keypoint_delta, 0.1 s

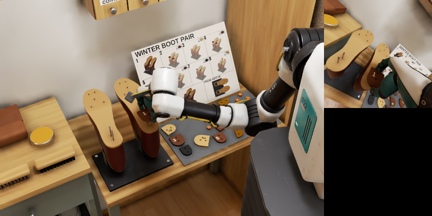R -85 927 981, 0 100 0, -46 0 89, 55, tips 14 12 124, 24 82 126, 6 82 125, -10 42 59, -22 41 53. Base. Camera 1912, -3 68 73, 100 4 0

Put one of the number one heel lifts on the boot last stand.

R500504500493500513506500487t500506500i500497500m500498500r501500501l500500500 B500500500
